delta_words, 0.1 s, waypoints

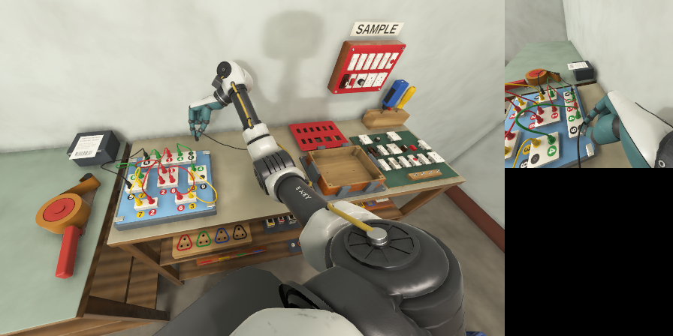R -171 439 519, -23 82 -52, -92 -1 39, 0, tips 14 38 124, 17 55 126, 7 44 66, -10 42 59, -22 41 53. Base. Head -38 46. Camera 578, 4 77 64, 100 -5 0

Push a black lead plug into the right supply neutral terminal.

R left 24 down 21 near 10 tipaway 0t501506498i501493498m500500500r500500500l501500501 B500500500 E501500
